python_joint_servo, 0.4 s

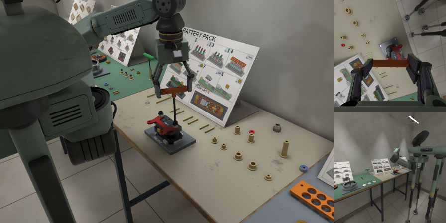R joints -78 109 51 125 50 107 55, 513 40 207, 0 0 -100, -91 42 0, 83. Torso joints 588. Base. Camera 86 -554 572, 48 71 -52, 81 -58 -5
arm.servo_j([-1.362, 1.904, 0.892, 2.189, 0.879, 1.867, 0.953])
arm.gripper.move(0.083)
torso.move(0.588)
base.move(0.000, 0.000, 0.000)

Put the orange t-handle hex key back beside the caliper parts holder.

arm.servo_j([-1.367, 1.915, 0.891, 2.184, 0.873, 1.863, 0.921])
arm.gripper.move(0.072)
